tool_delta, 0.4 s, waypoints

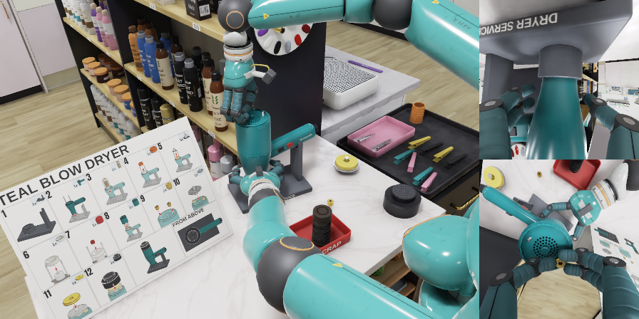R -30 487 804, -1 100 0, -48 -1 -88, 5, tips 0 -12 130, 12 7 129, -12 13 131. L -10 650 814, -9 34 94, -100 -1 -9, 74, tips 0 46 145, 12 -45 147, -12 -45 147. Base. Camera 735, -5 60 80, 100 8 0

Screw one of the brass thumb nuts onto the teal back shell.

R498505501500500597495t500505497i500499500m500492497 L500500500500500500501t500500500i500500500m500500500 B500500500
